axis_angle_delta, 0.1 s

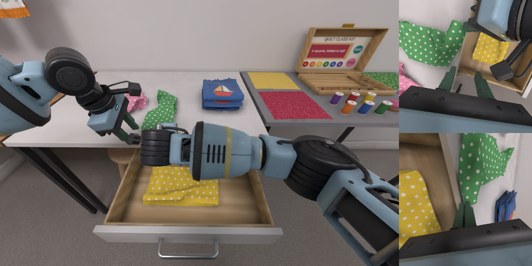R 610 85 801, 74 -1 -67, 67 6 74, 2. L 575 200 870, 23 -20 -95, -97 -3 -22, 44. Base. Head 0 42. Camera 239 0 1174, 74 0 -67, 0 -100 0

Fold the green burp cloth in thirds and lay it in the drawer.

right position: 0.2 -0.1 1.3; rotation: -0.74 -0.17 0.65 5.8; gripper: 0.1
left position: -0.4 -0.1 0.2; rotation: -0.63 -0.24 0.74 5.1
base: 0.0 0.0 0.0
